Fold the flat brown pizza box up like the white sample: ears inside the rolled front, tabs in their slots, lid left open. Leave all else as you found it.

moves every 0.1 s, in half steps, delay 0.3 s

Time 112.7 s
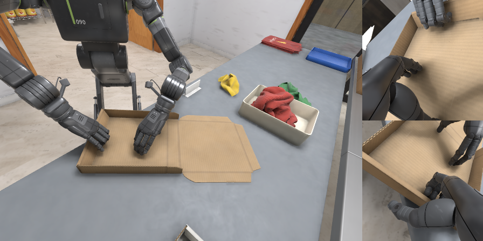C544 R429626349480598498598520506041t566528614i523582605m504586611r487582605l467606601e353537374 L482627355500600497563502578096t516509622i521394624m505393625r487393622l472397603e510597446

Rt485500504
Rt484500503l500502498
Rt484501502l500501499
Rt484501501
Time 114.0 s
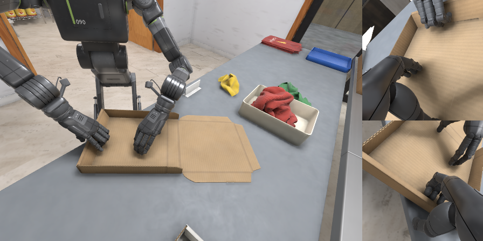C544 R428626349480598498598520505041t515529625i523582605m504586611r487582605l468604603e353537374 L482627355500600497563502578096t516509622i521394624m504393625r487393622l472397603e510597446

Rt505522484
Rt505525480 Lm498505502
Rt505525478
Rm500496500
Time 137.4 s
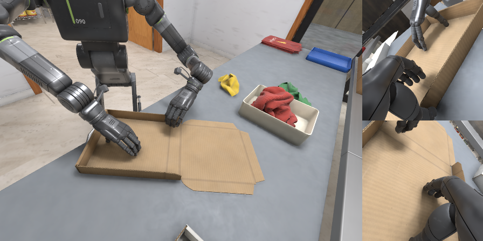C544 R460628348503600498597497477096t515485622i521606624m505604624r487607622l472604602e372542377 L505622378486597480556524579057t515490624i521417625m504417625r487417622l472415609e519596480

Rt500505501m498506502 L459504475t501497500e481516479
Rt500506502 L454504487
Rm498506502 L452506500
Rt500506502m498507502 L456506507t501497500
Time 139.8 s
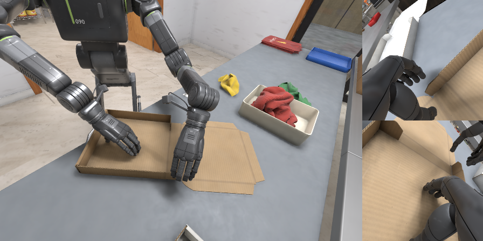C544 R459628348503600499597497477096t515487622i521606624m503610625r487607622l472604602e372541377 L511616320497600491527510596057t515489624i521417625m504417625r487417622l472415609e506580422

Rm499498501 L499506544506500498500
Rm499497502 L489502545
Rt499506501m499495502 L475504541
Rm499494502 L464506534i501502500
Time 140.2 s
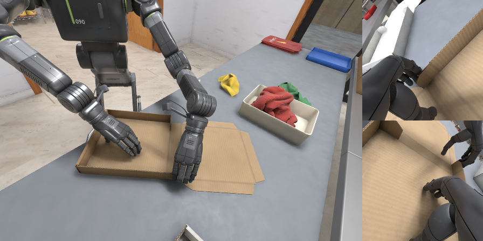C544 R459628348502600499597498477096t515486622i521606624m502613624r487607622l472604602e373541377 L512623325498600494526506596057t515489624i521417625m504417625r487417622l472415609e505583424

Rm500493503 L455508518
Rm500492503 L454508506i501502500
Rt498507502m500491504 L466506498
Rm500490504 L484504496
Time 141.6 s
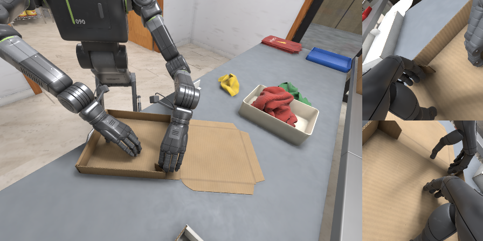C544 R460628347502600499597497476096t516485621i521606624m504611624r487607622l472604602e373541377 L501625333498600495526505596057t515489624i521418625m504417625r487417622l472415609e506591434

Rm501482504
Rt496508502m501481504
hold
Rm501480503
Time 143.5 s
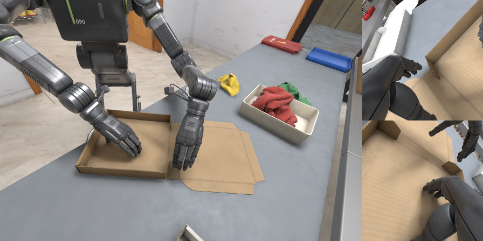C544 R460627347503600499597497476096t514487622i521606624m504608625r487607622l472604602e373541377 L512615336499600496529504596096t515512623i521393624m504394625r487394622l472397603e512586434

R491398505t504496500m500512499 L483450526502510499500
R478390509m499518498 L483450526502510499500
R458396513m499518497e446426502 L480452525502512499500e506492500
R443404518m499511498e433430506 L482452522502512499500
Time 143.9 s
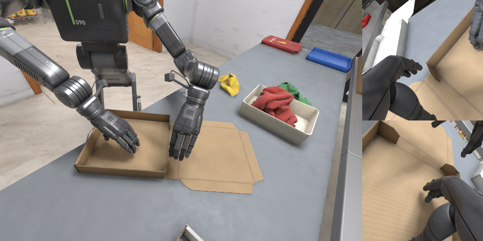C544 R459621348500600500597500477090t512490623i521606624m505584628r487607622l472604602e371534376 L509606340499600498536502593096t515513623i521394624m504394625r487393622l472396602e515584435

R434412518e435430512 L482454522502510499500
R452438515 L488466516502508499500
R478472509 L494484508
hold
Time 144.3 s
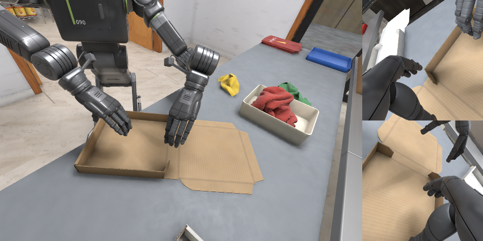C544 R452600350500600500597500477096t515488623i521606624m504604626r487607622l472604602e361518377 L506597345499600499543501590096t515513623i521394624m504394625r487393622l472396602e517582435

hold
R498500501
hold
hold
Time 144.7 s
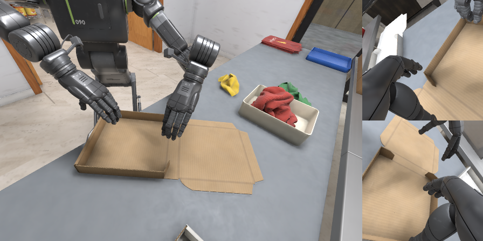C544 R446593352500600500597500477096t515488623i521606624m504606625r487607622l472604602e355511379 L505593347500600500546500589096t515513623i521394624m504394625r487393622l472396602e518581435

R496498501 L495496506
R494498502 L494494508
hold
hold
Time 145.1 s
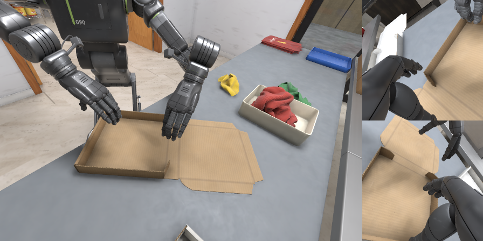C544 R446593352500600500597500477096t515488623i521606624m504606625r487607622l472604602e355511379 L505593347500600500546500589096t515513623i521394624m504394625r487393622l472396602e518581435

hold
hold
hold
hold
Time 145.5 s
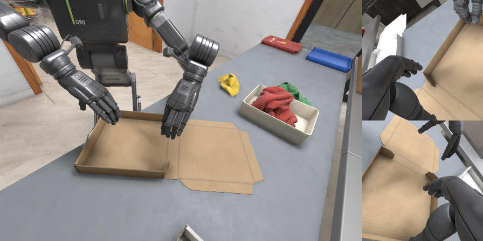C544 R446593352500600500597500477096t515488623i521606624m504606625r487607622l472604602e355511379 L504592348500600500546500589096t515513623i521394624m504394625r487393622l472396602e518581435

hold
hold
hold
hold
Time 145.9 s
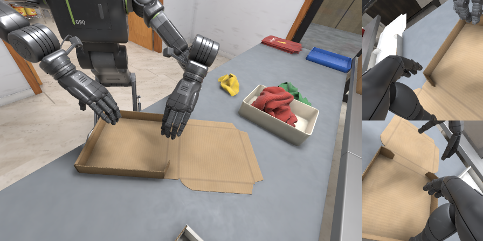C544 R446593352500600500597500477096t515488623i521606624m504606625r487607622l472604602e355511379 L504592348500600500546500589096t515513623i521394624m504394625r487393622l472396602e518581435

hold
hold
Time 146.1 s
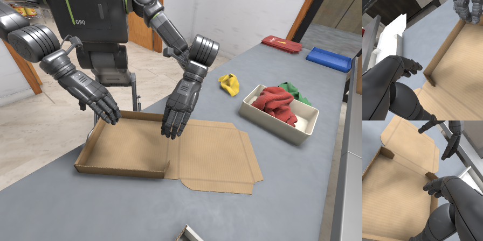C544 R446593352500600500597500477096t515488623i521606624m504606625r487607622l472604602e355511379 L504592348500600500546500589096t515513623i521394624m504394625r487393622l472396602e518581435

hold
hold
hold
hold
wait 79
done
